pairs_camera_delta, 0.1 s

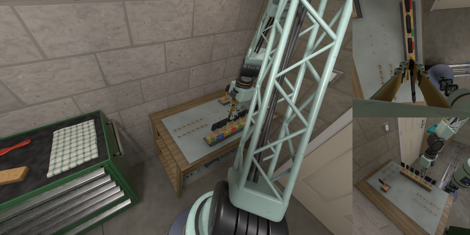R 386 -15 927, 1 72 69, 29 66 -69, 16. Base. Camera 860, 0 -72 -70

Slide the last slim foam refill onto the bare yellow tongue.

position x=+0 y=+4 z=+4 rotation rx=+0.0 ry=-6.4 rz=-6.3 grip=-16
